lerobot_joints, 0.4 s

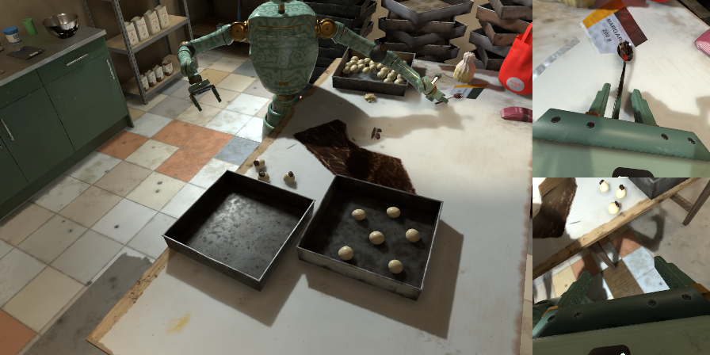R joints 33 75 -22 107 -99 62 -46, 529 -354 192, 51 51 -69, 71 -71 0, 110. L joints 30 67 -33 26 47 -62 -69, 217 900 22, -33 72 -61, 91 42 0, 38. Torso joints 272. Base. Camera 2256 150 1211, -75 -11 -66, -9 99 -6
{"right_j1.pos": 33.0, "right_j2.pos": 75.1, "right_j3.pos": -22.1, "right_j4.pos": 106.6, "right_j5.pos": -98.6, "right_j6.pos": 62.1, "right_j7.pos": -46.1, "right_grip.pos": 100, "left_j1.pos": 29.7, "left_j2.pos": 66.9, "left_j3.pos": -32.6, "left_j4.pos": 26.3, "left_j5.pos": 47.2, "left_j6.pos": -62.3, "left_j7.pos": -69.1, "left_grip.pos": 35, "t1.pos": 271.5, "forward.pos": 0.0, "left.pos": 0.0, "turn_left.pos": 0.0}

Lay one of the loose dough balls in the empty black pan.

{"right_j1.pos": 33.0, "right_j2.pos": 75.1, "right_j3.pos": -22.1, "right_j4.pos": 106.6, "right_j5.pos": -98.7, "right_j6.pos": 62.1, "right_j7.pos": -46.1, "right_grip.pos": 100, "left_j1.pos": 17.6, "left_j2.pos": 75.9, "left_j3.pos": -26.5, "left_j4.pos": 44.5, "left_j5.pos": 61.1, "left_j6.pos": -75.8, "left_j7.pos": -55.4, "left_grip.pos": 35, "t1.pos": 271.6, "forward.pos": 0.0, "left.pos": 0.0, "turn_left.pos": 0.0}
